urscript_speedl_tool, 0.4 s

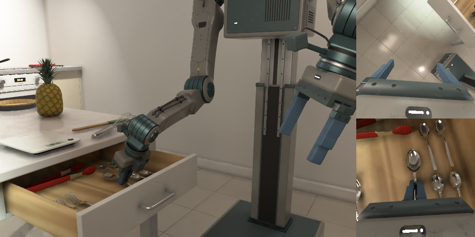R -178 391 920, -38 87 32, 65 0 76, 6. L 205 146 505, -36 93 9, -5 -11 99, 110. Camera 1047, 0 21 98, 100 1 0

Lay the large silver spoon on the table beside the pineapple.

speedl(in_tool([0.031, 0.000, -0.072, 0.00, 0.00, 0.00]), a=5) # right
rq_move(255) # right
speedl(in_tool([0.000, 0.000, 0.000, 0.00, 0.00, 0.00]), a=5) # left
rq_move(0) # left
